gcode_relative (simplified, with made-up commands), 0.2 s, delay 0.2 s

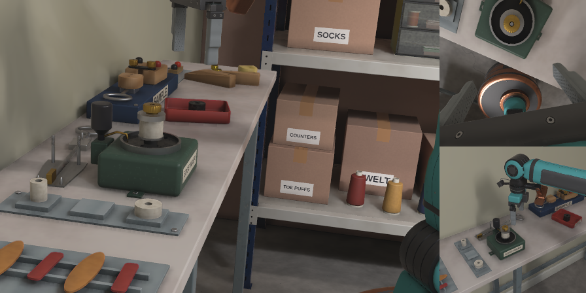R 428 443 225, 0 0 -100, 88 -48 0, 110. Camera -197 1373 414, 49 -82 -30, -84 -53 7

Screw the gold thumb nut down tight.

G4 P0
